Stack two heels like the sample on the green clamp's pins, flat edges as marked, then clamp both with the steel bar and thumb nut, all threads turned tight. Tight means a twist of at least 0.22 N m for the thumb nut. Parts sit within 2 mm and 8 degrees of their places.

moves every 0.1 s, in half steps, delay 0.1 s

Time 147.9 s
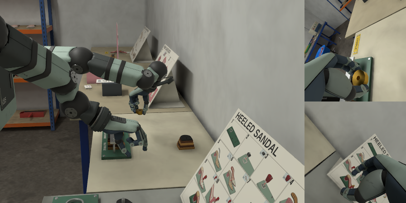C518 R487601445532595503594468513020t512517604i513562605m505536562r491534556e421519393 L484612552501600500584499445025t513480604i521442605m505443605r491464547e436555524

L426498468498416501500e497444533
L443498476498436501500e498458539
L463498485498460501500e499474529
L472498489498472501500e500484526
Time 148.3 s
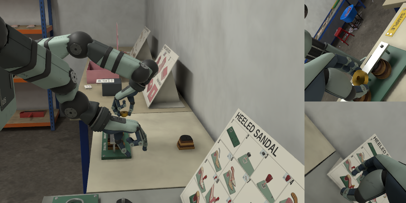C518 R487601445532595503594468513020t512517604i513562605m505536562r491534556e421519393 L470612546501600501600499501025t513480604i521442605m505443605r491464547e435543529

L475498490498474501500i498511497e500488531
L472502493498472501500e500484547
L471502492498472501500e495472580
L469498491498468501500e486470612
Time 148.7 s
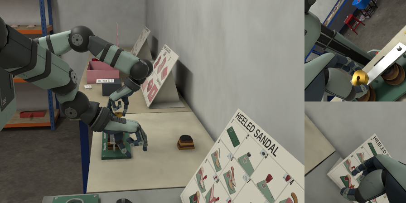C518 R487601445532595503594468513020t512517604i513562605m505536562r491534556e421519393 L465612543500600501598500522025t513480604i520442605m505443605r491464547e435539537

L470496490499468498500e482480612
L480494491499480498500
hold
hold
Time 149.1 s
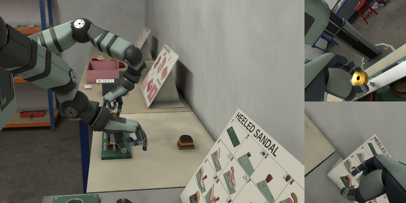C518 R487601445532595503594468513020t512517604i513562605m505536562r491534556e421519393 L460612542500600500592500540025t513480604i520442605m505443605r491464547e432535558

hold
hold
hold
L497500502
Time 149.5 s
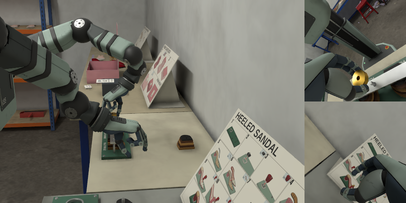C518 R487601445532595503594468513020t512517604i513562605m505536562r491534556e421519393 L460612541500600500591500540025t513480604i520442605m505443605r491464547e432535558

hold
hold
L497502499
L499510498
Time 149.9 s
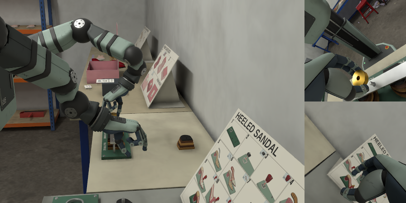C518 R487601445532595503594468513020t512517604i513562605m505536562r491534556e421519393 L460612541500600500591500540025t513480604i520442605m505443605r491464547e432535558

L499520498t501481494m501508497
L499524498
L497522499e503508501
L497516502e501504502
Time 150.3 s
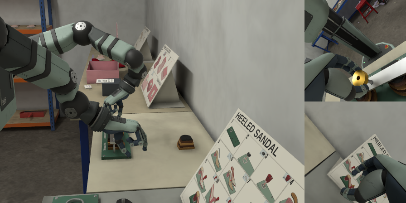C518 R487601445532595503594468513020t512517604i513562605m505536562r491534556e421519393 L461615541500600500591500540025t513480604i520442605m506443605r491464547e433538558

L497510502e500502500
L497508499e500502500
L496508500e502502499
hold
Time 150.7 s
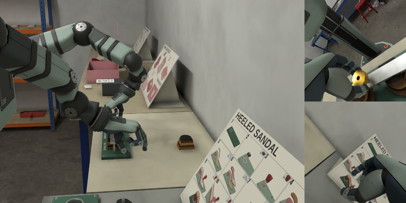C518 R487601445532595503594468513020t512517604i513562605m505536562r491534556e421519393 L461619541500600500591500540025t513480604i520442605m506442605r491464547e433538559

hold
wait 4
L497498499
hold
hold
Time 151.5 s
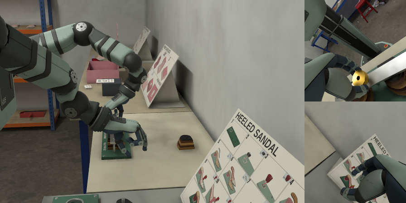C518 R487601445532595503594468513020t512517604i513562605m505536562r491534556e421519393 L461619541500600500591500540025t513480604i520442605m506442605r491464547e433538559

hold
L497502499
L497506499
L497508499
L498508501500504500500
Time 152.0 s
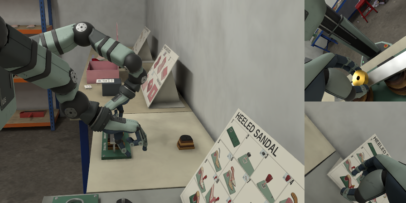C518 R487601445532595503594468513020t512517604i513562605m505536562r491534556e421519393 L461620541500600500591500540025t513480604i520442605m506442605r491464547e433538559

L497504499500524500500
L497500499502548499500
L496500498501576497500t502482495
L496500498501598497500
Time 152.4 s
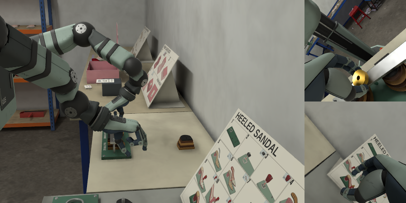C518 R487601445532595503594468513020t513517604i513562605m505536562r491534556e421519393 L461621541500600500597500524025t513480604i520442605m506442605r491464547e434537551

L497500499502606499500
L497500499500608500500e476464411
L499500498500608500500
L499500498499606498500
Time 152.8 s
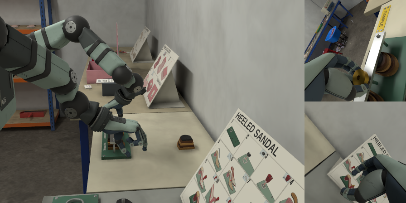C518 R487601445532595503594468513020t512517604i513562605m505536562r491534556e421519393 L460621541500600500587500451025t514480604i520441605m506443605r491464547e431530532

L499500498499606498500e477464486
L499500498499608498500e486470516
L502500499501608497500e484466524
L501500497501610497500t499483495
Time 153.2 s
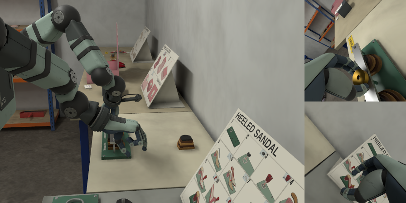C518 R487601445532595503594468513020t512517604i513562605m505536562r491534556e421519393 L460621541499600500528500404025t514479604i520441605m506442605r491464547e426522527

L501500497499608498500
L502500496499608498500
L501500494499608498500
L500498496497606499500
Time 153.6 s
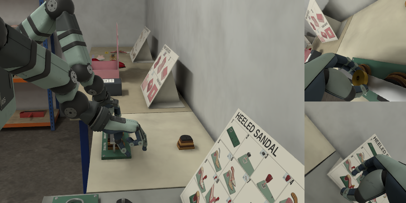C518 R487601445532595503594468513020t512517604i513562605m505536562r491534556e421519393 L460621541499600501451500413025t511480604i520442605m506442605r491464547e420513530

L500498496497600499500t504482495
L500500496499594498500e482482574
L500498496499588498500e480486555
L500498496499584498500e485494563
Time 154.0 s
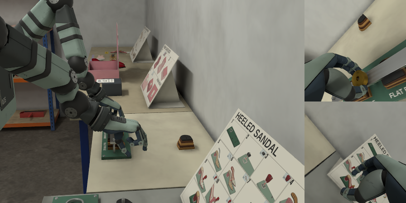C518 R487601445532595503594468513020t512517604i513562605m505536562r491534556e421519393 L460621542499600501405499469025t511480604i520442605m506442605r491464547e416508545

L501498497499584498500
L501498497497588499500
L501498497497594499500
L500498496499600498500
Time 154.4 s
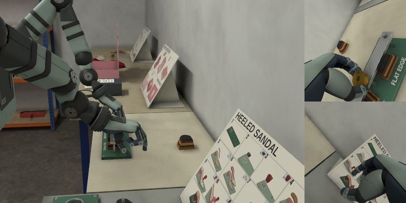C518 R487601445532595503594468513020t512517604i513562605m505536562r491534556e421519393 L460621541499600501405499531025t512481604i520443605m506443605r491464547e413509563

L500498496502606499500
L500498496500608500500
L498498497500606500500
L498498497500606500500
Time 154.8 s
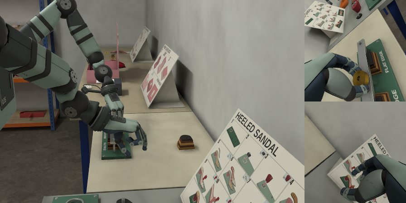C518 R487601445532595503594468513020t513517604i513562605m505536562r491534556e421519393 L461621541499600501453499588025t513481604i520443605m506444604r491464547e415515572

L498500497500606500500
L498500497500606500500
L496500498502606499500
L496500498502606499500m499506498
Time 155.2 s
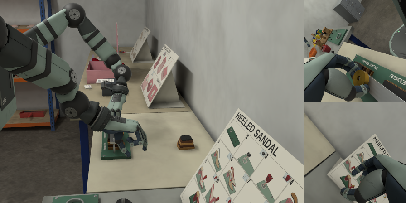C518 R487601445532595503594468513020t512517604i513562605m505536562r491534556e421519393 L461621541500600500529500596025t514481604i520443605m506444605r491464547e424523566

L497500499502606499500
L497500499500606500500
L497500499502604499500
L497500499502590499500
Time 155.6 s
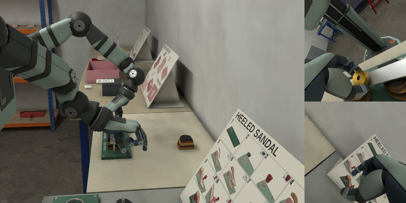C518 R487601445532595503594468513020t513517604i513562605m505536562r491534556e421519393 L461621541500600500589500546025t514480604i520442605m505443605r491464547e431530551

L498500497502570499500
L499500498500542500500
hold
Lt498482495m500507498
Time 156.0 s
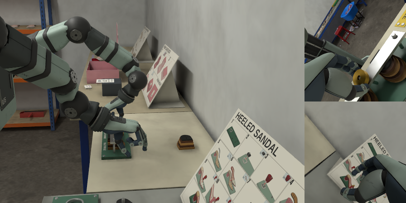C518 R487601445532595503594468513020t512517604i513562605m505536562r491534556e421519393 L461621541500600500600500495025t515480604i520442605m505443605r491464547e433532535

hold
L497502499t498484496i498510498m500506499
Lt500493499i499504499m500503499
Lt501500500i500499500m500500499
